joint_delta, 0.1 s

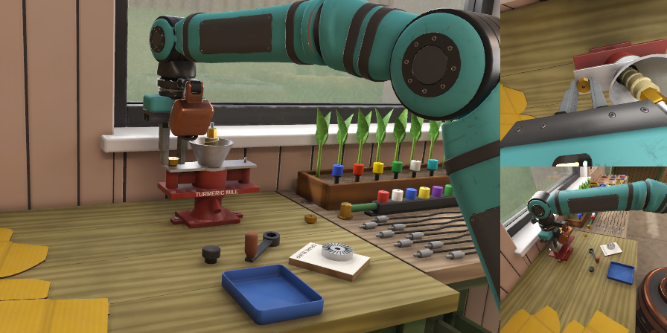R joints -23 25 69 0 85 -168, 843 327 134, 0 0 -100, 18 -98 0, 23. Camera -184 552 372, 91 -34 -23, -34 -94 7

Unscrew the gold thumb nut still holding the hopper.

R500499502500500497477
